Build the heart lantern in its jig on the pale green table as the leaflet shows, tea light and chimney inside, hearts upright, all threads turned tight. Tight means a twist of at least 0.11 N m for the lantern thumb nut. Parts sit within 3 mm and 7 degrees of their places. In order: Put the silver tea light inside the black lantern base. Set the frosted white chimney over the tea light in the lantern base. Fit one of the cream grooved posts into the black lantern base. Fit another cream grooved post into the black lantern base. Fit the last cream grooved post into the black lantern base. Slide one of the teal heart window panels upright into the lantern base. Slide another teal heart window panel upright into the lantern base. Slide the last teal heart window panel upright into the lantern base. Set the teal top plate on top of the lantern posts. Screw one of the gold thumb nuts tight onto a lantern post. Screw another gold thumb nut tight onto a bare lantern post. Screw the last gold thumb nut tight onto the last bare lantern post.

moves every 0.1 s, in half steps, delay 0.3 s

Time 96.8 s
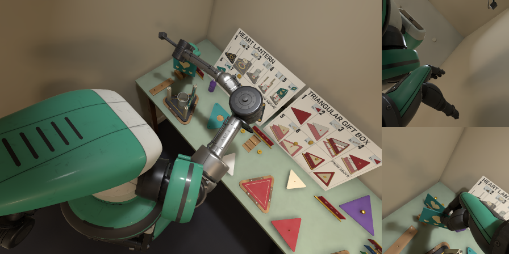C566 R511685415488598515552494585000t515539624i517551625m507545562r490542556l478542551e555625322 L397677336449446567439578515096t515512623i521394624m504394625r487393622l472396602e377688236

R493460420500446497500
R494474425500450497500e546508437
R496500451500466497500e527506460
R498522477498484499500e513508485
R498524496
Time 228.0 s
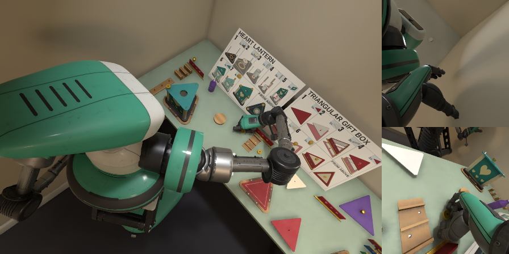C566 R593737347501600499400501507020t517522607i517572607m507543574r490540566l478539560e588651283 L397677355449447567439578515096t515512623i521394624m504394625r487393622l472396602e377688255

Rt500501500i500499501
Rt501505500i501495501
Ri501495500
R501500498i500495500
Ri500495500
Rt500501500i501495500
Rt500502500i501495500
Rt500503500i501495500
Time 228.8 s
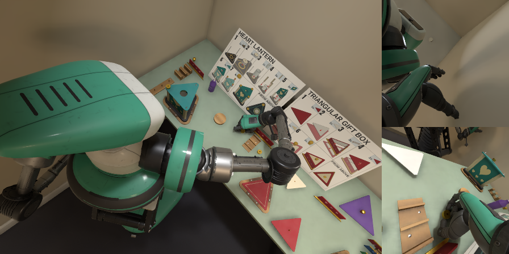C566 R593737347501600499400501507014t518526607i517567608m507543574r490540566l478539560e588651282 L397677355449447567439578515096t515512623i521394624m504394625r487393622l472396602e377688255

Rt500501500i500499500
Rt500501499i500498499l501500499
Rt500503498i500497498m500500497r500500497l501500497
R500494500
R500484500t500504498i501495498m500500497r500500497
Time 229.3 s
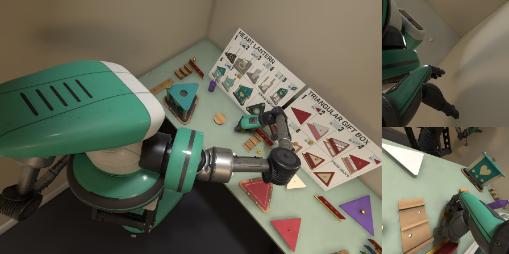C566 R593737346501600499400501507010t518528607i518562608m507543574r490540566l478539559e588650282 L397677355449447567439578515096t515512623i521394624m504394625r487393622l472396602e377688255

R499478502t500503499m500500497r500500497l501500498
R499478502m500500497l501501498
R500478500m500500497r500500497l500501498
R500478500m500500497r500501497l500500498
R500486500
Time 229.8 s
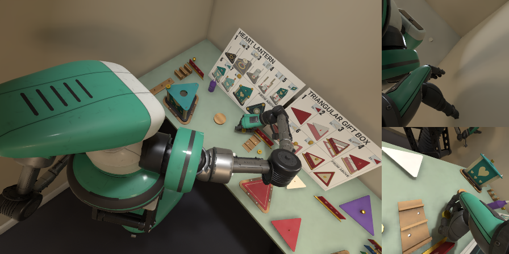C566 R593734347501600499400501507008t518530606i518562608m507543570r490540562l479539556e588650281 L397677355449447567439578515096t515512623i521394624m504394625r487393622l472396602e377688255

Rm500501498l500501498
hold
Rm500501498r500501499
R497498500
R486488507503500497500
R469476519509500495500
R449462533516500493500
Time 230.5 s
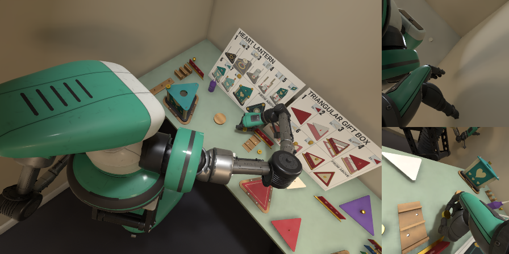C566 R593731347501600499400501507008t518530607i518562608m507544565r490541558l478541552e588650279 L397677355449447567439578515096t515512623i521394624m504394625r487393622l472396602e377688255

R430450544522500489500
R421442549524500486500
R416438552526500487500
R416440555522500489500
R415442557516500493500
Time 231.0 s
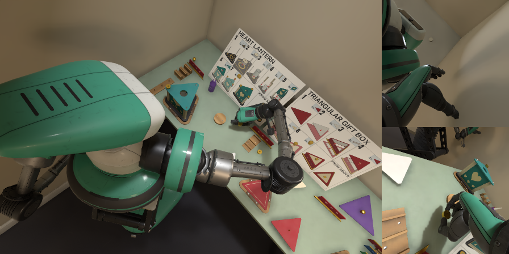C566 R584724353506599509400506507008t518530607i518562608m507544564r490542558l478541552e588650274 L397677355449446567439578515096t515512623i521394624m504394625r487393622l472396602e377688255

R413446558511498496500
R412448560
R412452563496500505500
R413454566491500508500e500466595
R411458567483500512500e491458606
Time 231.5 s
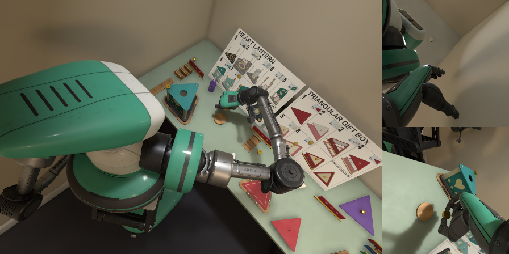C566 R563708368515595526401514508008t518530607i518562608m507544564r490542558l478541552e588648275 L397677355449447567439578515096t515512623i521394624m504394625r487393622l472396602e377688255

R410460569477500515500
R411470567475500515500
R416476565476500517500
R439498546483500512500
R468522523491500505500
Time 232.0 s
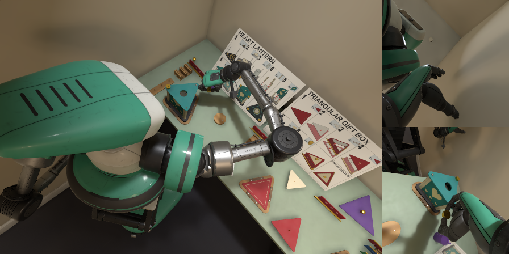C566 R539697384508599515400507507008t518530607i518562608m507544564r490542558l478541552e586640301 L397678355449447567439578515096t515512623i521394624m504394625r487393622l472396602e377688255

R491526505497500503500
hold
hold
hold
hold
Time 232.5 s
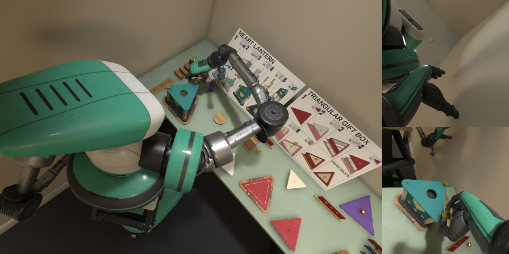C566 R526698394500600500400500506008t518530607i518562608m507544564r490542558l478541552e580640318 L397677355449447567439578515096t515512623i521394624m504394625r487393622l472396602e377688255

R501502498e499492502
R503506500
R504508498
R503510497
R503510497
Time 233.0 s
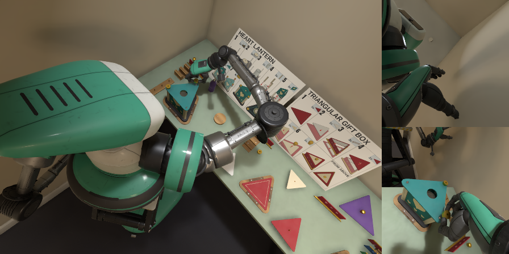C566 R526698393499600501400499506008t518530607i518562608m507544564r490542558l478541552e580640318 L397677355449447567439578515096t515512623i521394624m504394625r487393622l472396602e377688255

R503510497
R503510500
R501510498
R500510500
R500510500
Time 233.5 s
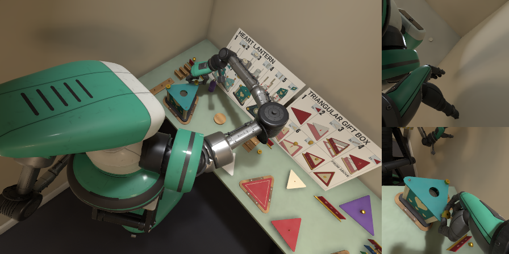C566 R527701393499600501400499506008t518530607i518562608m507544564r490542558l478541552e580640318 L397677355449447567439578515096t515512623i521394624m504394625r487393622l472396602e377688255

hold
R500498500
hold
R500500500
hold
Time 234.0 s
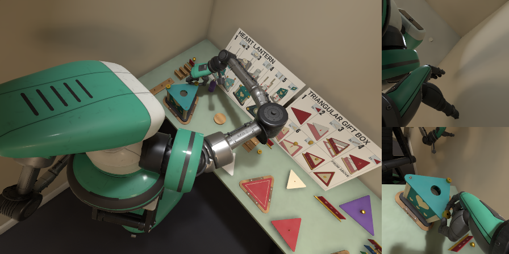C566 R527703393499600501400499506008t518530606i518562608m507544564r490542558l478541552e580641318 L397677355449447567439578515096t515512623i521394624m504394625r487393622l472396602e377688255

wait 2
Rt500505498
Rt500501499i500501499m500500502r500500501l500500501
Rt500497500i500505500r500499502l500500502
Rt498497500i502504500m500500503r500499503
Rt494498500i507502500m500500503l501499502
Rt489501500i510498500r500500502l501499502
Rt488503500i510496500m500500502r500500502
